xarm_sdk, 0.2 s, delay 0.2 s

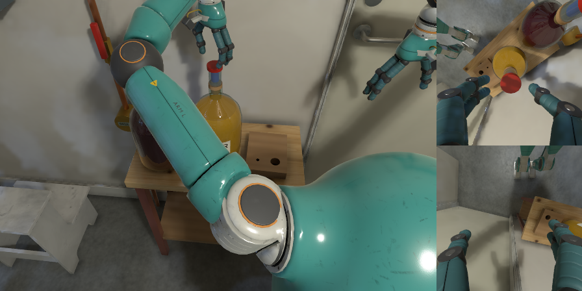R 373 -234 381, 0 0 -100, 0 100 0, 126, tips 0 -75 146, 12 74 147, -12 74 147. L 574 199 412, 1 -1 -100, 87 50 0, 65, tips 0 42 145, 12 -40 147, -12 -41 147. Base. Camera -145 315 867, 65 -11 -75, -19 -98 -2
right.set_servo_cartesian([372.7, -233.7, 380.7, 179.9, 0.0, 179.9])
right.set_gripper_position(850)
right.move_thumb(0.0, -74.9, 145.6)
right.move_index(11.5, 73.6, 146.7)
right.move_middle(-11.5, 73.6, 146.7)
left.set_servo_cartesian([574.4, 199.1, 412.4, 179.8, 0.5, 120.0])
left.set_gripper_position(440)
left.move_thumb(0.0, 41.8, 145.4)
left.move_index(11.5, -40.3, 146.9)
left.move_middle(-11.5, -40.7, 147.0)
base.move(0.0, 0.0, 0.0)

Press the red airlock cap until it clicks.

right.set_servo_cartesian([372.5, -233.5, 381.0, 179.9, 0.1, 179.9])
left.set_servo_cartesian([513.2, 241.6, 422.1, 180.1, 0.3, 120.1])
left.set_gripper_position(469)
left.move_thumb(0.0, 43.7, 145.3)
left.move_index(11.5, -42.4, 146.8)
left.move_middle(-11.5, -42.7, 146.9)
base.move(0.0, 0.2, 0.0)
